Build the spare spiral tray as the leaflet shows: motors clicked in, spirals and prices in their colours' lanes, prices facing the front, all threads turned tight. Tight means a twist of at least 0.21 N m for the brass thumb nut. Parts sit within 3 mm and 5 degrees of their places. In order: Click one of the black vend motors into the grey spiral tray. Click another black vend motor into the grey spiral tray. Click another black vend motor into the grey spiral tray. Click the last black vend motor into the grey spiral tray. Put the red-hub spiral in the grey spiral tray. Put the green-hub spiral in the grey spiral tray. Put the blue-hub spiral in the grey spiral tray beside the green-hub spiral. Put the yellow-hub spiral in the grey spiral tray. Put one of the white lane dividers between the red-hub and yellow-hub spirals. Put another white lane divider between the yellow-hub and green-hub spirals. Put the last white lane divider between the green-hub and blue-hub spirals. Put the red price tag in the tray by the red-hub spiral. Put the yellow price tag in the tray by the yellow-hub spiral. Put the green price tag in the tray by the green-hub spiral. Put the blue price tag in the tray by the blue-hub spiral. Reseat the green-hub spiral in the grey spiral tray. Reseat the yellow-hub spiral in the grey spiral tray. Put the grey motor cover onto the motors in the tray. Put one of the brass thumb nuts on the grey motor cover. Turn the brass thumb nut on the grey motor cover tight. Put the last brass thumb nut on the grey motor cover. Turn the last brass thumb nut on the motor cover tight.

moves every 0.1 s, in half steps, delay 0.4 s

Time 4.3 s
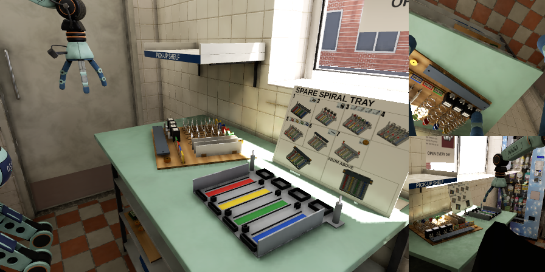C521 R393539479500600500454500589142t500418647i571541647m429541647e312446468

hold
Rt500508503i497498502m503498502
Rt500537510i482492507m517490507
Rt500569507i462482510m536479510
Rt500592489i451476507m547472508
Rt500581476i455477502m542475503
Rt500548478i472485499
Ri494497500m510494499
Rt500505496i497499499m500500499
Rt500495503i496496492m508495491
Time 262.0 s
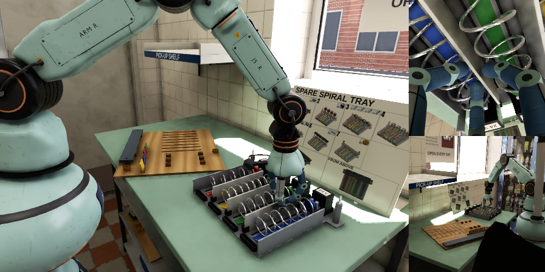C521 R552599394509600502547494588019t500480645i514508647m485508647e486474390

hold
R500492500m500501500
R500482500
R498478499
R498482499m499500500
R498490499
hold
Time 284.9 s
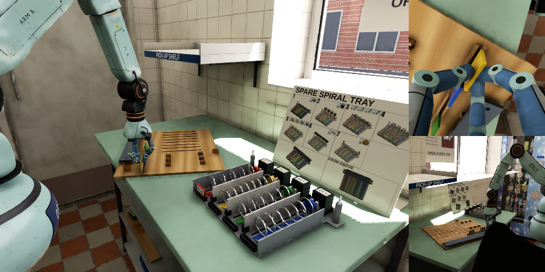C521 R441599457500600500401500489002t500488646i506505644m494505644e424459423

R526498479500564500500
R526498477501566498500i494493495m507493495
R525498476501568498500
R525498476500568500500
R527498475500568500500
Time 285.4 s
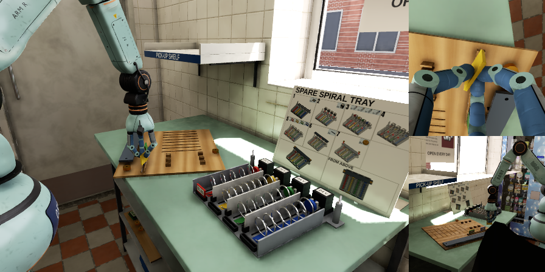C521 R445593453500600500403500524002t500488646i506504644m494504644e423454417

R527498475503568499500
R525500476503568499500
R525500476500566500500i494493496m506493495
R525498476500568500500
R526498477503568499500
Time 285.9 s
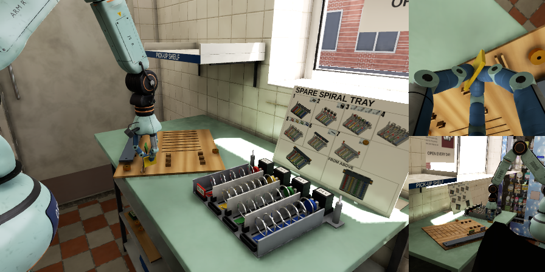C521 R452593447501600501436500577002t500488646i506504644m494504644e427453413

R525498476503566499500
R525498476502568501500
R525498476502568501500t500511494i495493496m505493496
R526498477503566499500
R527498475503568499500
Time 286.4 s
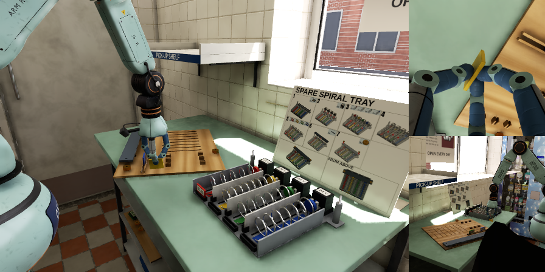C521 R460592440502600502501498600002t500488646i506504644m494504644e430453409

R525498476503568499500
R525498476502568501500
R525498476504568502500
R526500477504568500500
R527498475503568499500
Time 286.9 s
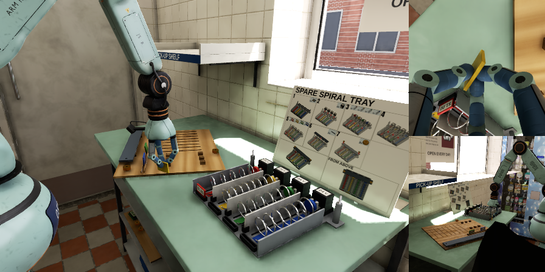C521 R467592433503600502561496579002t500488646i506504644m494504644e433452405

R525498476502568501500
R525498476504568500500
R525498476504568500500
R526498475504568502500i496493497m504492497
R525500476504568502500
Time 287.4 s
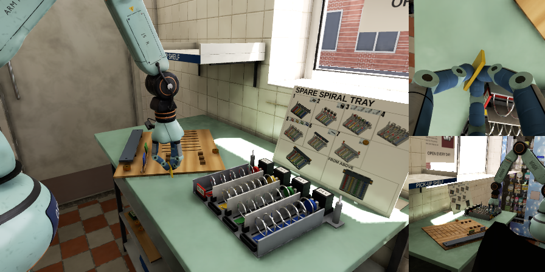C521 R474591427504600503596495527002t500488646i506504644m494504644e436453402

R526500477504568500500
R526498477504568500500
R526498475504568500500
R525498476504566502500
R525498476504568502500
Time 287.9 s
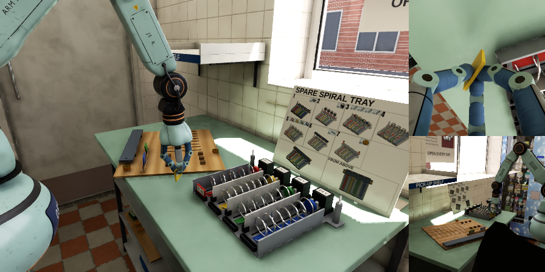C521 R481591421505600503593496464002t500487646i506503645m494503645e439453398

R525498476504568500500
R525498476506568501500
R525498476506568501500
R527498475505568503500
R526498477505568503500
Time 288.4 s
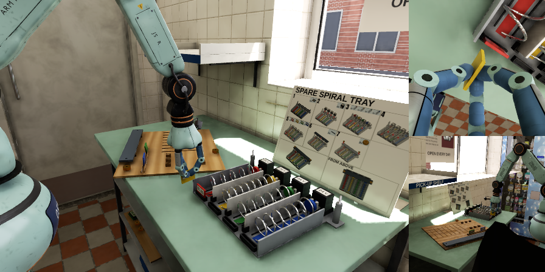C521 R488591414506600503553499415002t500487646i506503645m494503645e442454394

R525498476506566501500
R525498476504566500500
R525498476504568502500t500512494i497493497m503492497
R525500476505568503500
R525502476506566501500
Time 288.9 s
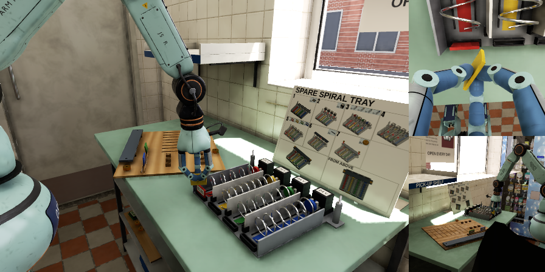C521 R495590408507600505492505400002t500487646i506503645m494503645e445455390

R526506479506562501500
R520516481505554503500
R517528484504546502500
R512534488502534501500
R505532494502516501500
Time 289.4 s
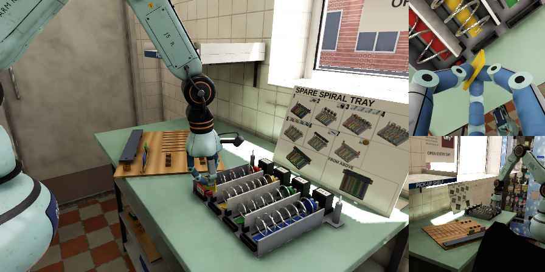C521 R501590402508600504439509421002t500487646i507503645m493503645e448456386

R503522499
R500510500501500498500
hold
R500500500t500513493
hold
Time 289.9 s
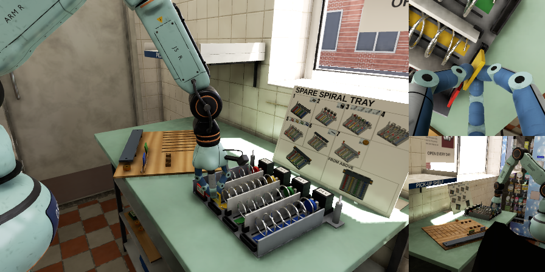C521 R505597399508600505415509448002t500487646i507503645m493503645e453462385

R499502502499500502500
R497506501497500505500
R497510501496500505500
R499512502496500503500
R499512502
R497512501499500502500
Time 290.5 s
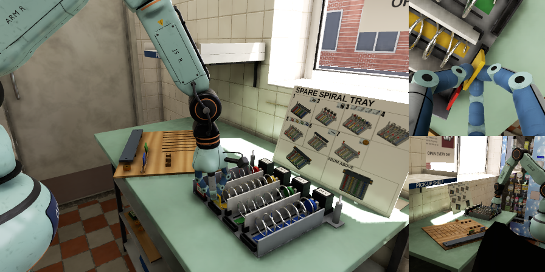C521 R505598399509599505415510449002t500487646i507503645m493503645e454463385

R500510500
R500510500
R500512500
R500512500t500510495i491495494m510495494
R500508500
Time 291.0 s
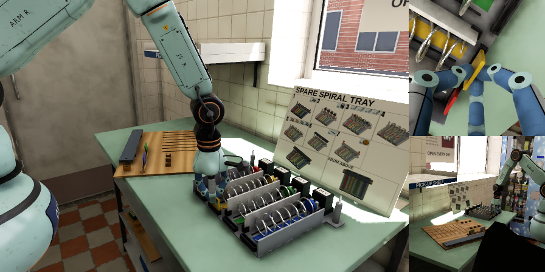C521 R504601399506600502415506448002t500487646i507503645m493503645e456465387

hold
Ri491495494
hold
Rt500506497i496498498m504497498
Rt500495501i504502500m497501500
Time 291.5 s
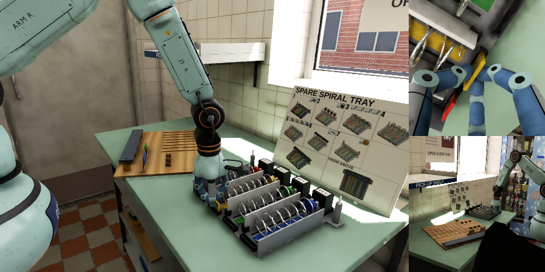C521 R504604399505600502415506448002t500487646i506504644m494504645e457467387

Rt500493502
Rt500492502m497501500
Rt500497501i505503502m496502501
Rt500500499i505503502m496502501
Rt500504499i505503502m496503501
Rt500507498i505503501m496503501
